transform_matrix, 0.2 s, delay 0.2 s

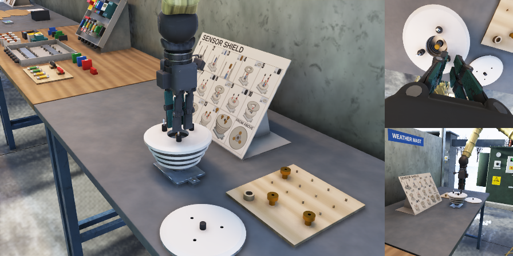R 589 -364 165, 0 0 -100, -48 -88 0, 17. Camera -136 -812 555, 78 44 -43, 49 -87 0
matrix: 0.878 -0.479 0.003 0.589 -0.479 -0.878 0.002 -0.364 0.002 -0.003 -1.000 0.165; gripper: 0.017

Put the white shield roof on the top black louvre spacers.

matrix: 0.984 -0.178 0.000 0.556 -0.178 -0.984 0.002 -0.396 0.000 -0.002 -1.000 0.186; gripper: 0.026
